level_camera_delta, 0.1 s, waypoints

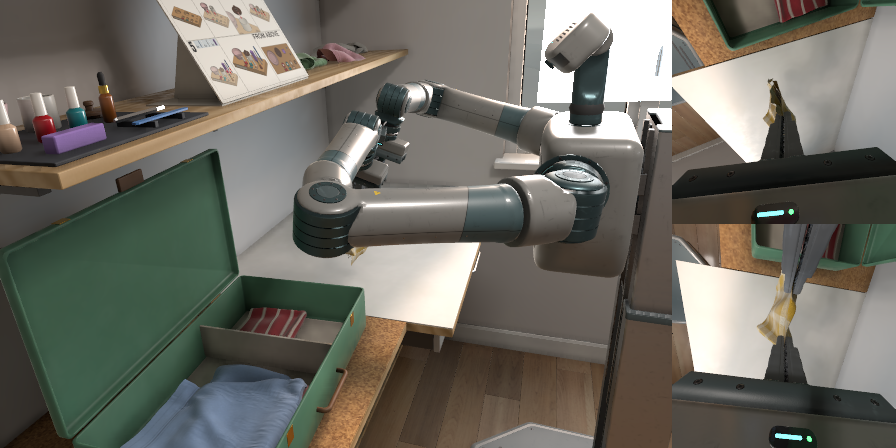R 55 451 1304, -28 95 13, -88 -30 37, 2. L 16 454 1213, -9 86 50, -88 -31 37, 3. Base. Camera 738, -2 38 93, 100 7 0

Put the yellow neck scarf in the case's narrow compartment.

R501500500500500500498 L501500500500499500497 B492556518
